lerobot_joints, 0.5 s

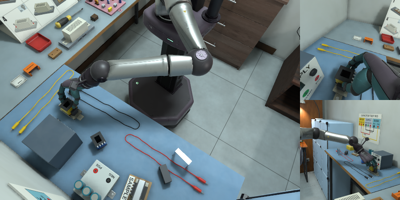R joints -54 97 -85 97 92 40 50, 649 -50 60, 48 8 -87, 16 -99 0, 37, tips 15 18 124, 24 70 126, 6 70 125, -10 43 56, -22 42 51. Torso joints 706. Camera 767 441 839, -40 -28 -87, -65 76 6
{"j1.pos": -54.2, "j2.pos": 96.6, "j3.pos": -84.8, "j4.pos": 97.0, "j5.pos": 92.2, "j6.pos": 40.2, "j7.pos": 50.2, "grip.pos": 39, "thumb_x.pos": 15.2, "thumb_y.pos": 17.9, "thumb_z.pos": 124.3, "index_x.pos": 23.8, "index_y.pos": 70.3, "index_z.pos": 125.8, "middle_x.pos": 6.4, "middle_y.pos": 70.3, "middle_z.pos": 125.0, "ring_x.pos": -10.0, "ring_y.pos": 43.4, "ring_z.pos": 55.7, "little_x.pos": -21.9, "little_y.pos": 41.8, "little_z.pos": 50.6, "t1.pos": 705.7}

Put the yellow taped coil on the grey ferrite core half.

{"j1.pos": -54.7, "j2.pos": 94.6, "j3.pos": -86.6, "j4.pos": 98.7, "j5.pos": 91.4, "j6.pos": 41.9, "j7.pos": 48.1, "grip.pos": 78, "thumb_x.pos": 15.3, "thumb_y.pos": -5.9, "thumb_z.pos": 123.5, "index_x.pos": 23.7, "index_y.pos": 96.6, "index_z.pos": 124.9, "middle_x.pos": 6.6, "middle_y.pos": 96.4, "middle_z.pos": 124.3, "ring_x.pos": -10.0, "ring_y.pos": 39.4, "ring_z.pos": 59.7, "little_x.pos": -20.9, "little_y.pos": 38.8, "little_z.pos": 53.6, "t1.pos": 704.9}
